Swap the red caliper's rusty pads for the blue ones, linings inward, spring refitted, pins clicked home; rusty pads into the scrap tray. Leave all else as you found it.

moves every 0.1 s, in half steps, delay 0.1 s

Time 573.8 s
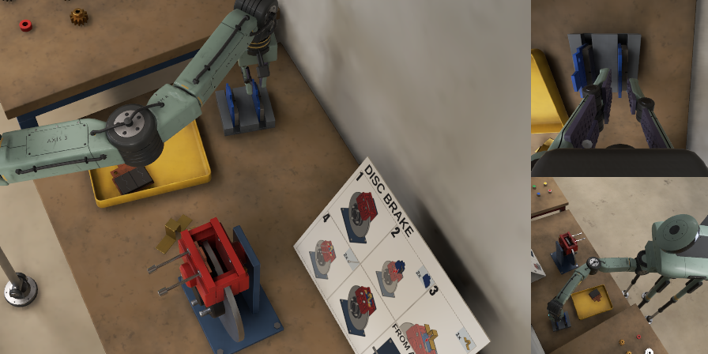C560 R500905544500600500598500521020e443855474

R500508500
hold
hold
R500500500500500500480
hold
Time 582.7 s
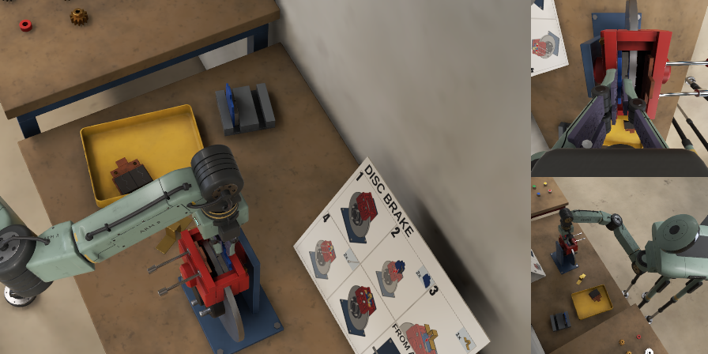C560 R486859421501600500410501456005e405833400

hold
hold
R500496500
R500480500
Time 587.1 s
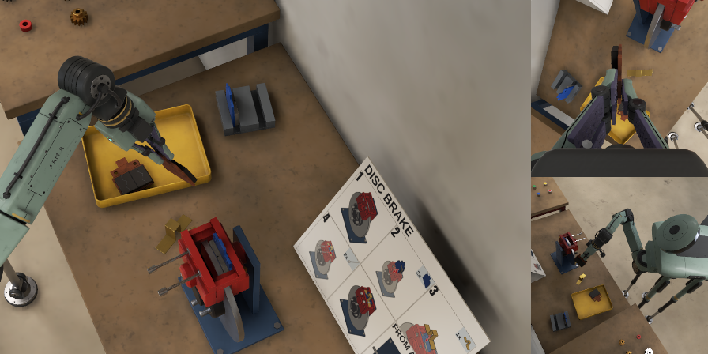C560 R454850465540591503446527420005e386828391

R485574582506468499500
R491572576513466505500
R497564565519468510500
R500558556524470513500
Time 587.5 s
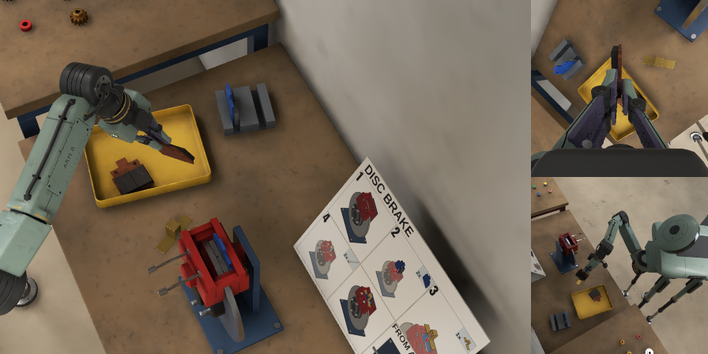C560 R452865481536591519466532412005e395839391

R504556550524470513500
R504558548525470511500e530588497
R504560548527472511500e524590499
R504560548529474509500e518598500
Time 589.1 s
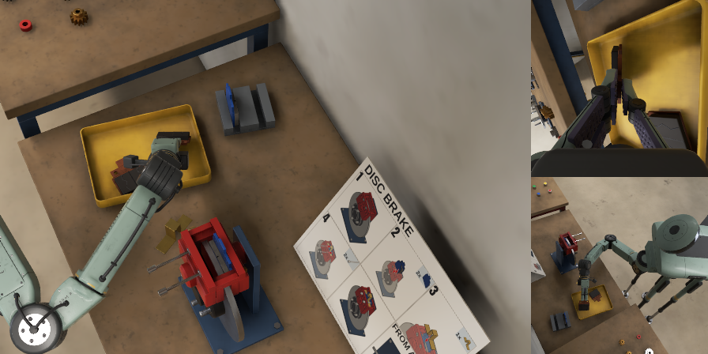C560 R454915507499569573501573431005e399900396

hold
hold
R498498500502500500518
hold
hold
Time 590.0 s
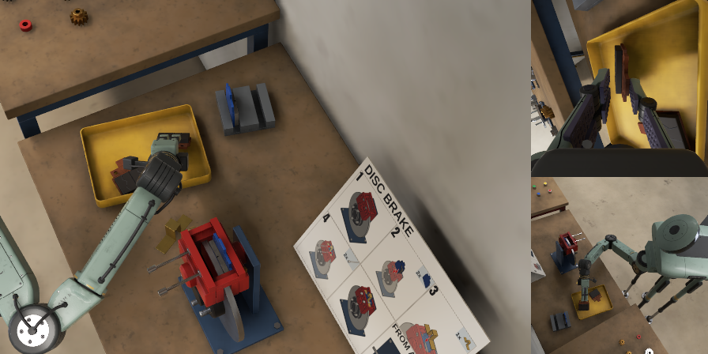C560 R453913505499568573501573432024e397900395

R507462471494508503496
R511468495490518503500
R516474516487526506500e530438497
R518478530483530508500
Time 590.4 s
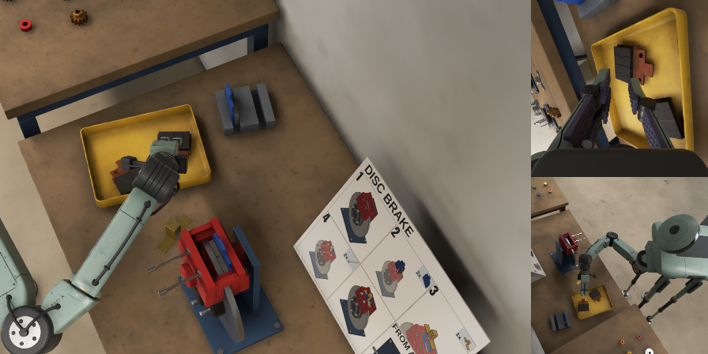C560 R455906501505572570493570429020e400891393

R520480534481532508500
R520478534483532506500
R518478534483532506500
R518478534483532506500
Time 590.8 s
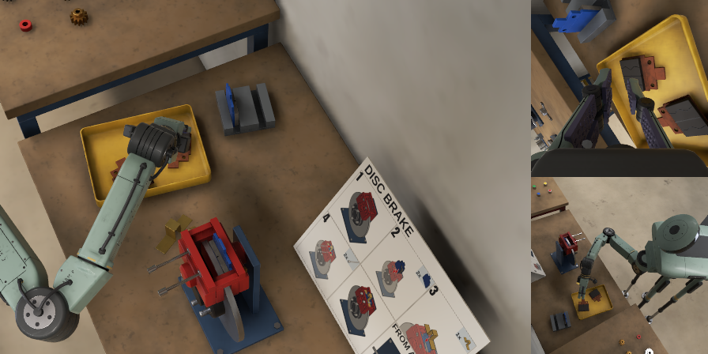C560 R459902507514580559475560424020e409879396

R520480534483534506500
R520480534485534508500
R520482536485534508500e546430553
R522484536485534508500e545434561
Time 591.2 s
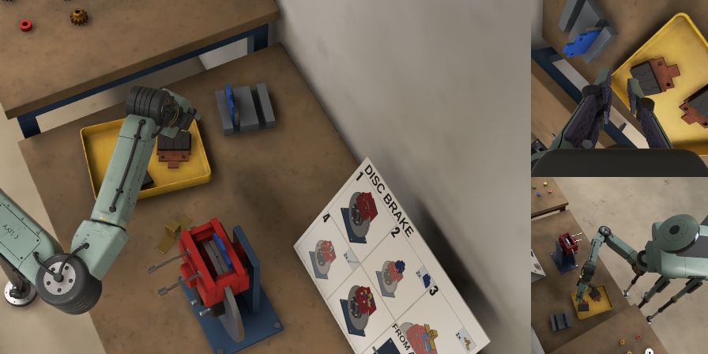C560 R464897515522588542451547427020e422860408

R522488536487534510500e542442566
R522490538489534511500
R524492537489534511500
R524494537491534511500
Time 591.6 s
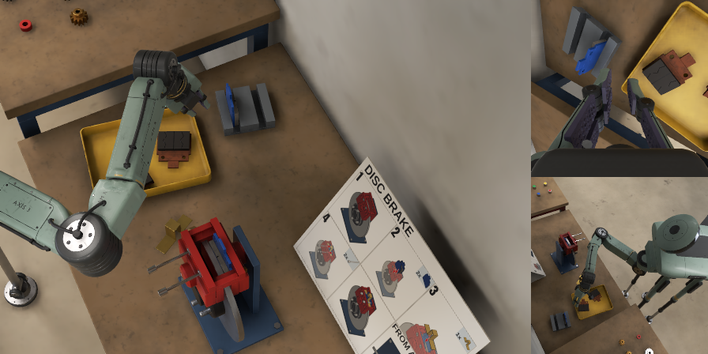C560 R468894523524593527431536438020e431849422

R525496539493534511500
R525498539493534513500
R525500539493536513500e522478572
R527500539495536513500e518478568
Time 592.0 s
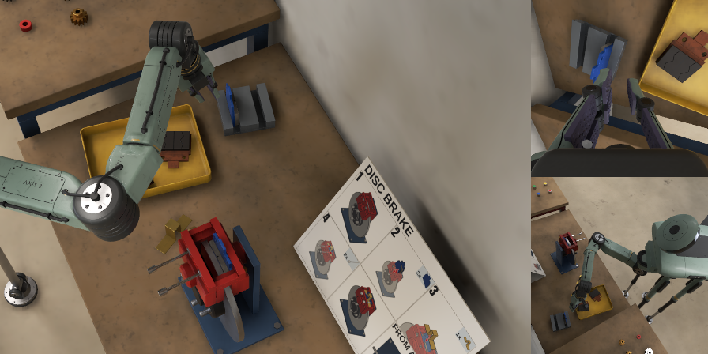C560 R474894531520597516414525456020e437845437

R524500537495534513500e518488568
R522498534495528511500
R515502526497522508500
R510500513498512502500
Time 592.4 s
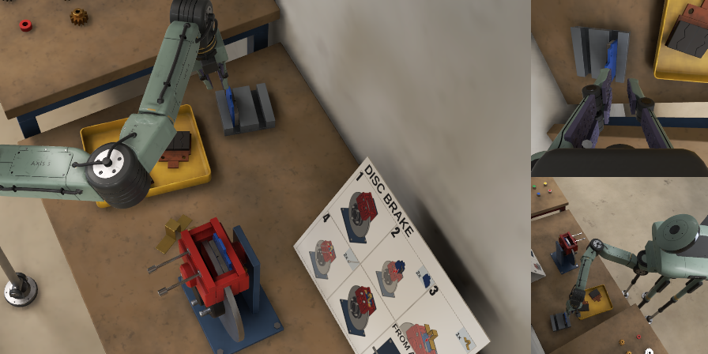C560 R479894539514599509404516476020e440843450

hold
hold
R500500500500500500500
hold
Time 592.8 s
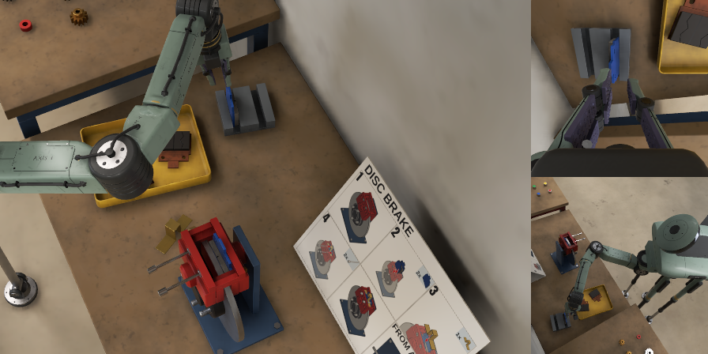C560 R480894540514599508403515479020e440843451

R502502502500500502500
R515516504495500511500
R529534505490500519500
R531548504488498519500
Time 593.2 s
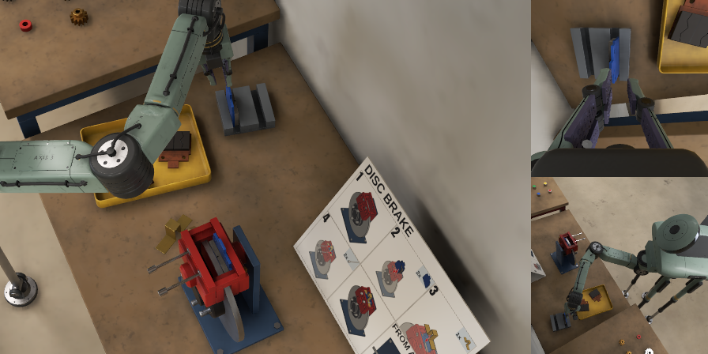C560 R482896540509599505403510479020e442846456

R521550504491498513500
R510546501495500507500e504520520
R504538502
R500522500
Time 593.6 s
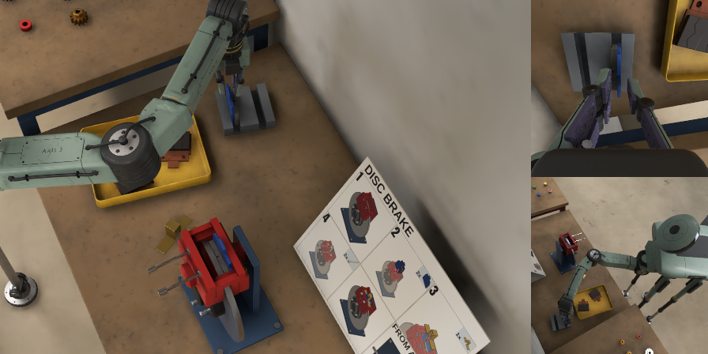C560 R486906541500600500402500478020e443851462

hold
hold
hold
R502500500500500500480
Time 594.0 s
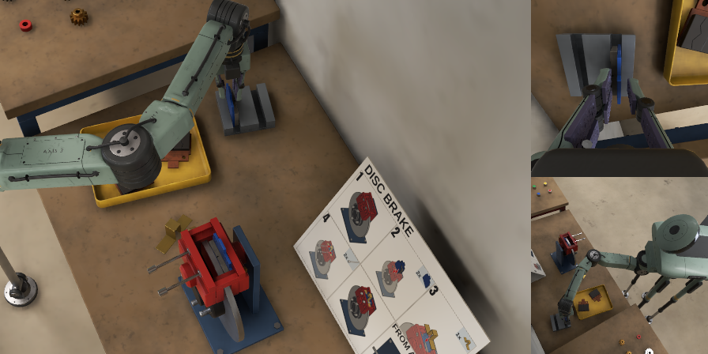C560 R485907541500600500402500478020e443851462

hold
hold
hold
hold
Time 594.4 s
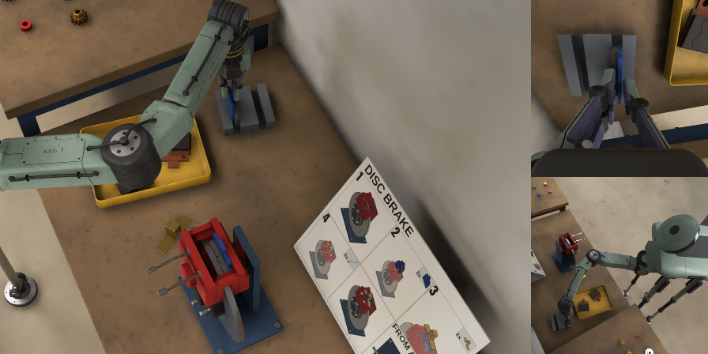C560 R486907541500600500402500478005e443851462

hold
hold
hold
hold
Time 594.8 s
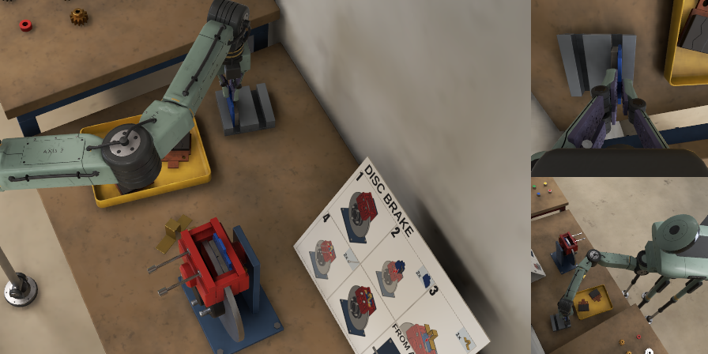C560 R486907541500600500402500478005e443851462

hold
R500478500
R500452500
R498430498
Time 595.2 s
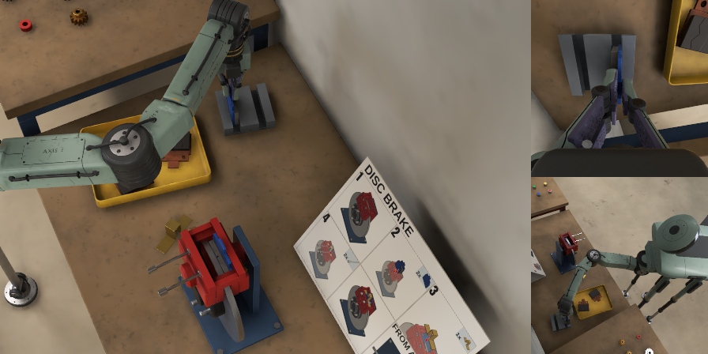C560 R486903541500600500402500478005e443849462

R495424491502500496500e491460489
R488426469503498490500e485454455
R482432446506496483500e479456422
R475444426508496479500e470462397
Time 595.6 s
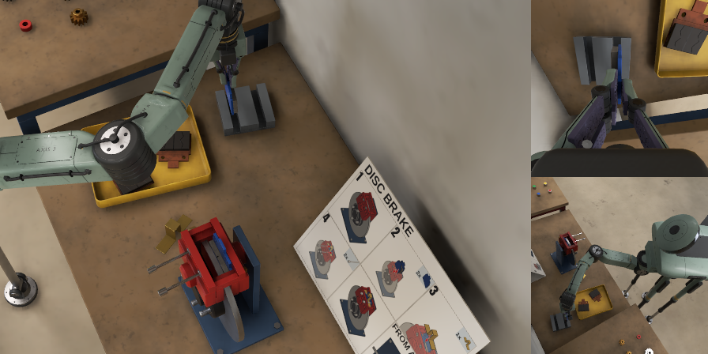C560 R483888535507600502403508477005e440841453

R470448413507496477500
R467450409505496475500
R467450407505496477500
R469450407504496479500e438480396
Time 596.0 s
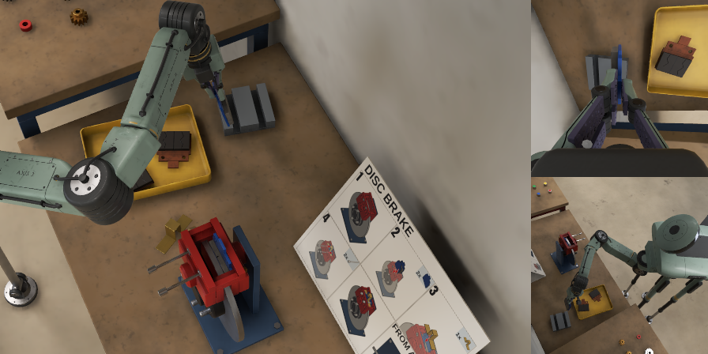C560 R477879519524597507406525475005e433836434

R471448407502496480500e432480403
R473446406498496480500e432484415
R475446408496496484500e433492425
R479442406494496487500e432494433
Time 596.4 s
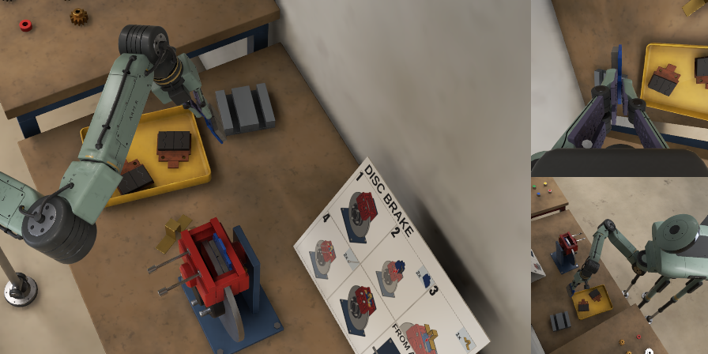C560 R471867497539592509413540472005e415832410

R481442408493496489500e435494443
R483440407491496491500e438492453
R485440407489498495500
R487438409488498499500
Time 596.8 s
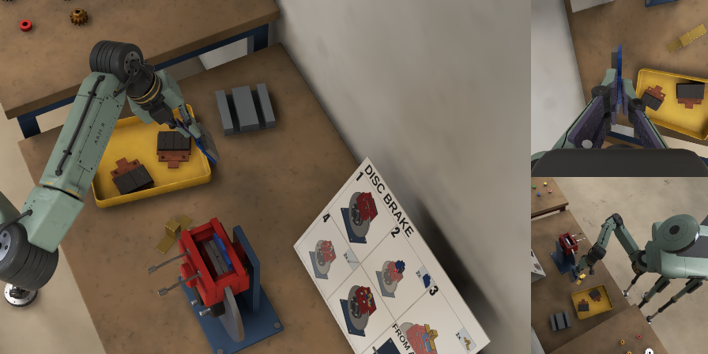C560 R467854477544589504416543467005e402831399

R491436408488498503500
R497438408489496507500e464486484
R503446403489496511500e469484490
R510456396490498515500e477488493
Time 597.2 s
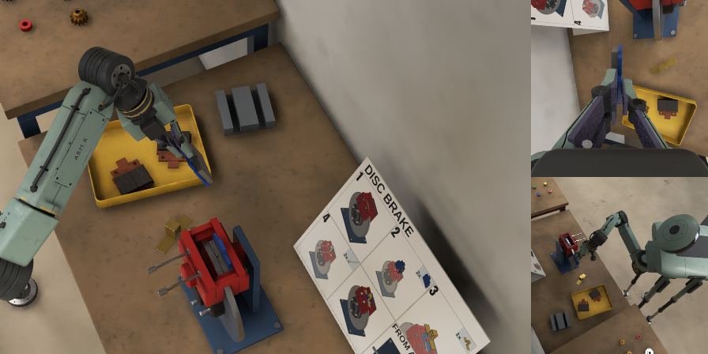C560 R465843460541591499415537462005e396829396

R516468395492496517500e488494497
R526480394494496521500e498498500
R532492396495496523500e507498505
R534498397497496525500e513494511
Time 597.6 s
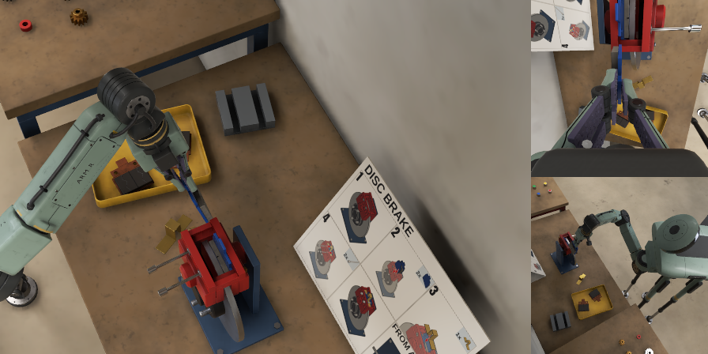C560 R470838436525597495412521458005e393828395

R533500406497496523500e506478517
R527500422498498518500e506474519
R518500448497498512500e510484515
R509500475
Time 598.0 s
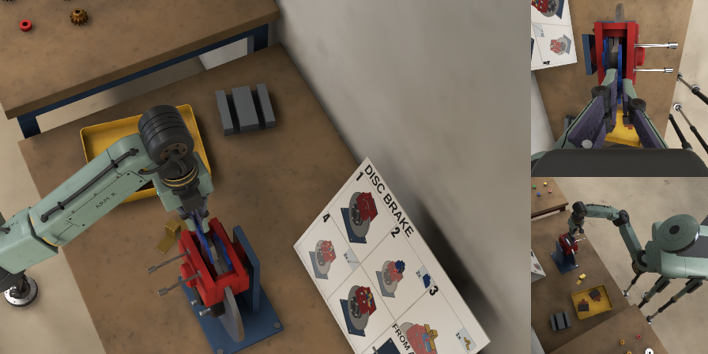C560 R475838420511599494411508456005e395824398

hold
hold
R500498500
R502500498
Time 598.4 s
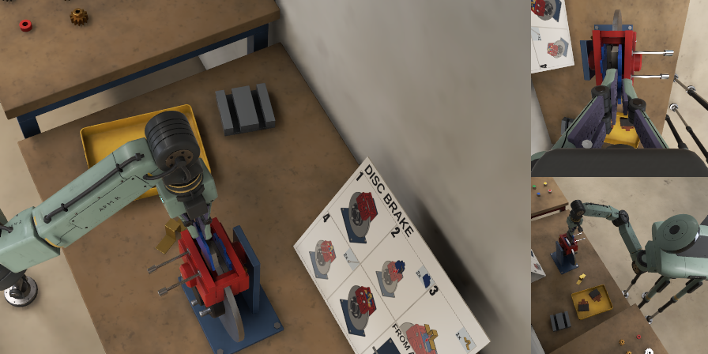C560 R476838419511599494411507455005e396824399

R502508498498500504500
R502516500497502508500e507494509
R502516502495502509500e507492511
R502512502495500507500e505492509
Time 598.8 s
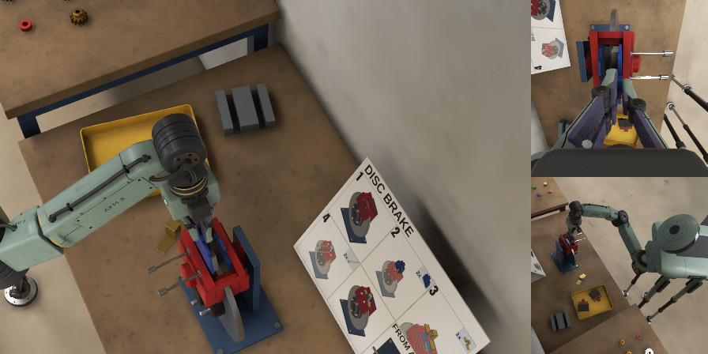C560 R476841418506599492410502456005e397823400

R502510502496500504500e505496505
R500512502e502500500
R498510504500500502500e500502498
R496506504
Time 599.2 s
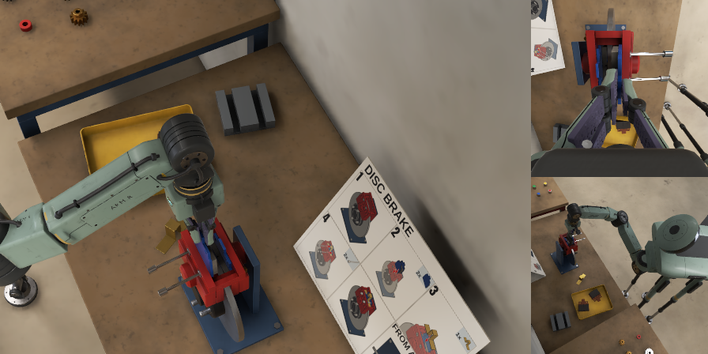C560 R476844419504599490410499456005e397823400

R496506504
R498508500
R502510496506500503500
R505512489513500507500
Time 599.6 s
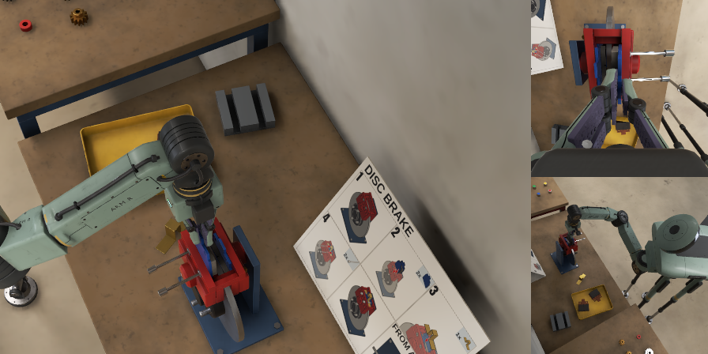C560 R476846419503600491410499456005e397825399

R505516489515500506500
R505520489513500505500
R501524494
R500532498502500498500
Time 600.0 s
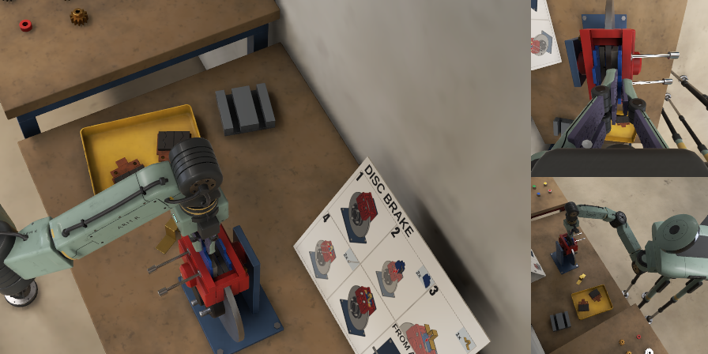C560 R477850417499600500410499456005e399829398

R500534500
R500534500e493514489
R500528498e491510491
R500518500e495508495
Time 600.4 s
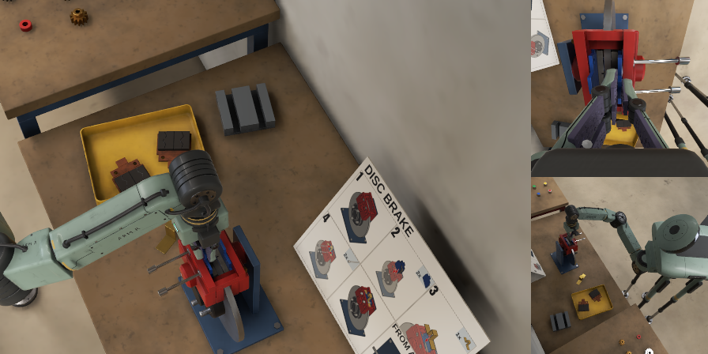C560 R477858417500600500410500456005e397832395

R500508500e498504496
hold
hold
hold
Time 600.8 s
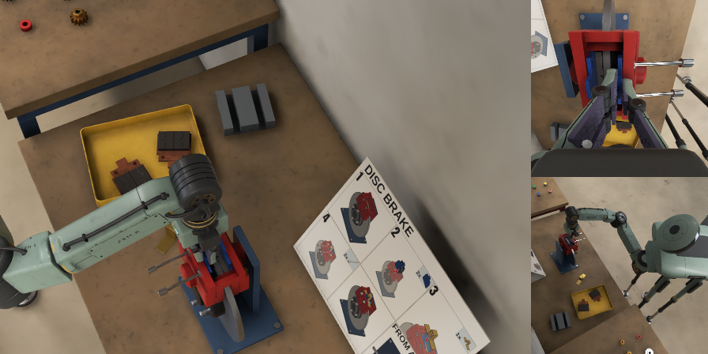C560 R477859417501600500410501456005e397833395

R500500500500500502514
hold
R500498500500500500500
R500496500
R500478500
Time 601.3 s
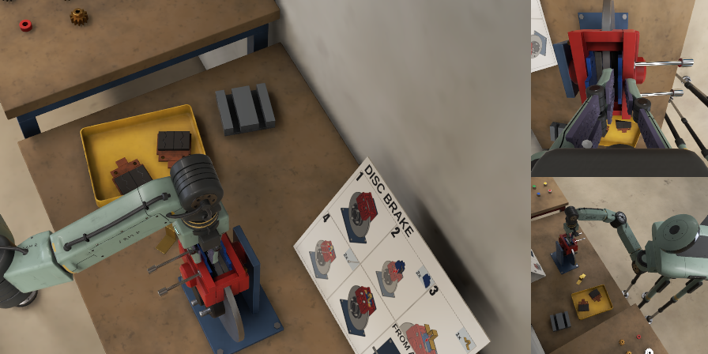C560 R477859417500600500410500456018e397833395

R498460502
R491456513499498494500
R483466528497496488516
R474482549494492481500e460490485
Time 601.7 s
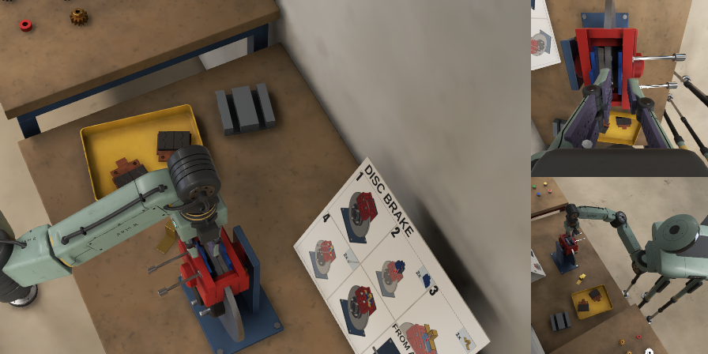C560 R476851418503600500411503455020e396829396

R464494569493488475500e449496476
R455500580492486469500e444502472
R455502582492486467500e451504475
R454514586492484469500e459510479
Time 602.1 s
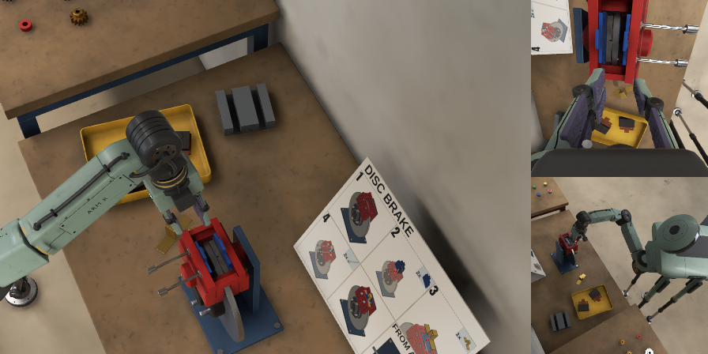C560 R468850433523597495417517447036e385829391

R453528584493484471500e470516481
R458552575495482476500e478526480
R467572562496480484500
R477590547495482495500
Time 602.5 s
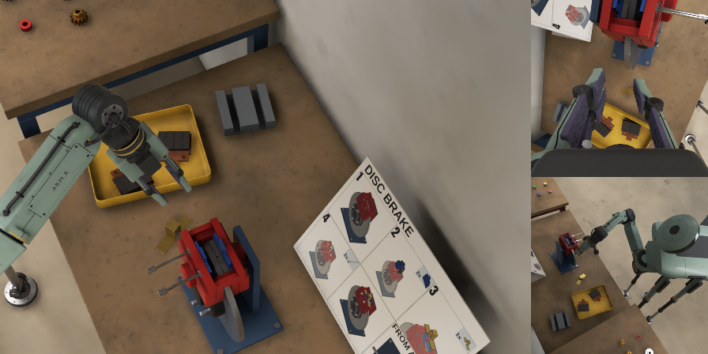C560 R459857449542590493428529436036e380833387

R482600536494484501500
R485602530490486503500e515528494
R485602530486486504500e523514503
R485602530480488504500e538502514
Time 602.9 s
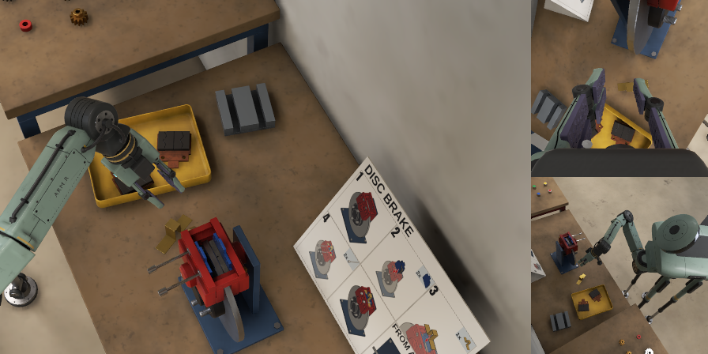C560 R456879457543590492436524427036e384839386

R485600530476490503500e553494524
R487596530474490503500e567488537
R487592530474490505500e576488546
R489572523478492505500
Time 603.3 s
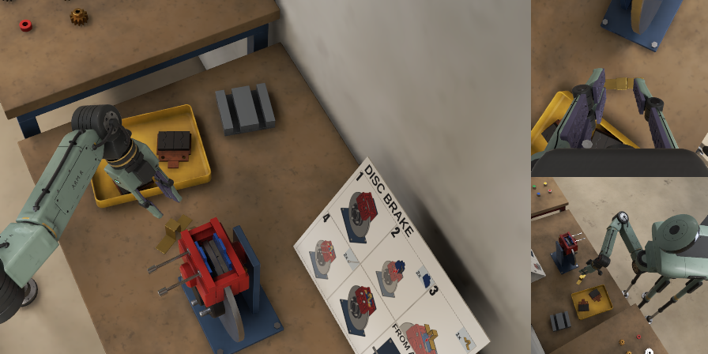C560 R453900463542588480442509419036e397837393

R492550515484496502500
R495524507492498501500
hold
hold
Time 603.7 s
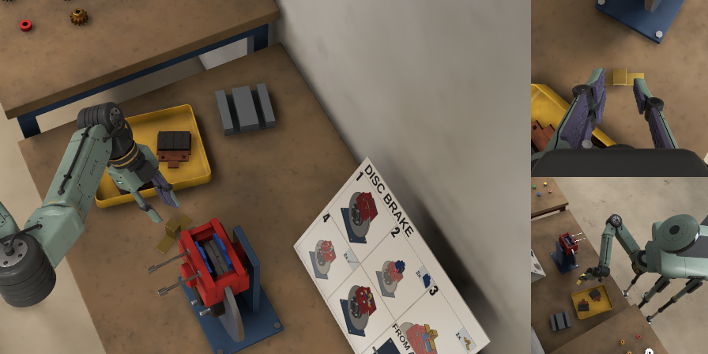C560 R451909466542587472444500417036e404837398

hold
R509516495
R517532490
R521542488500502500500
